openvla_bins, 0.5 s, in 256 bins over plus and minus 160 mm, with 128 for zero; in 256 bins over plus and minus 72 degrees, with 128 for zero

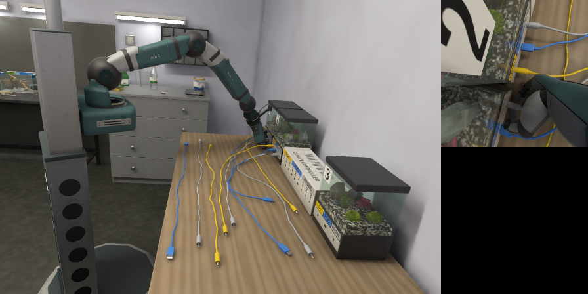R 229 -34 1430, 49 25 83, -6 96 -26, 10, tips 16 29 106, 17 65 108, 6 44 65. Base. Camera 491, 8 -93 -35

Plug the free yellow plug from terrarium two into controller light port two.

109 109 110 126 125 125 27 128 128 128 128 126 128 128 128 132 128 128 128
